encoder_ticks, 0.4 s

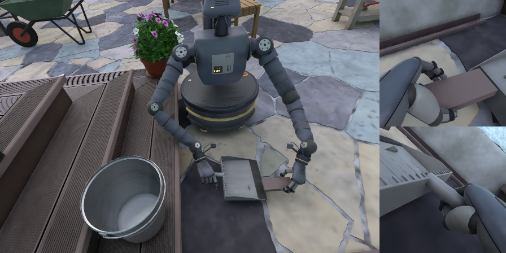R joints 51 35 -97 79 -27 -30 106, 611 -130 34, 38 14 -91, 86 31 41, 0, tips 30 78 87, 21 88 126, 7 40 66, -12 37 62, -23 40 56. L joints 38 28 -33 53 79 -42 -9, 672 223 82, 0 -52 -85, -99 10 -6, 54, tips 16 -12 124, 23 -81 125, 6 -80 125, -10 -43 56, -22 -41 51. Torso joints 21. Camera 1134 -191 1044, -69 -3 -72, 5 99 -9
2633,2452,947,2949,1740,1706,3252,0,30,78,87,21,88,126,7,40,66,-12,37,62,-23,40,56,2485,2365,1669,2655,2942,1566,1946,54,16,-12,124,23,-81,125,6,-80,125,-10,-43,56,-22,-41,51,21

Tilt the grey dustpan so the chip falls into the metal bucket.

2640,2523,1001,3080,1748,1694,3294,0,30,78,87,21,87,126,5,41,63,-10,39,58,-22,37,55,2472,2460,1724,2693,3009,1486,1901,39,18,-48,115,23,-62,122,6,-63,120,-10,-43,56,-21,-41,51,21
